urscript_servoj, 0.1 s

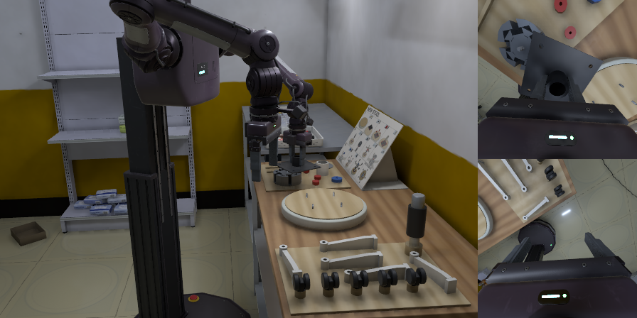R joints -43 126 31 112 -64 17 139, 443 -320 338, 0 0 -100, 0 -100 0, 110. L joints 40 81 -76 109 -57 -18 -1, 326 381 129, 0 0 -100, 92 -40 0, 39. Torso joints 849. Base. Camera 797 -1302 693, -38 88 -30, 92 39 -3
servoj([-0.7572, 2.2074, 0.5491, 1.9507, -1.1145, 0.2997, 2.4191]) # right
rq_move(0) # right
servoj([0.6950, 1.4106, -1.3257, 1.9049, -1.0011, -0.3117, -0.0236]) # left
rq_move(165) # left
set_torso([0.849])
set_base([0.000, 0.000, 0.0000])

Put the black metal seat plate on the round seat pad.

servoj([-0.7553, 2.2045, 0.5480, 1.9535, -1.1149, 0.2982, 2.4187]) # right
servoj([0.8072, 1.2475, -1.3984, 1.8515, -1.0657, -0.3637, -0.1669]) # left
rq_move(255) # left
set_base([0.000, 0.000, -0.0002])
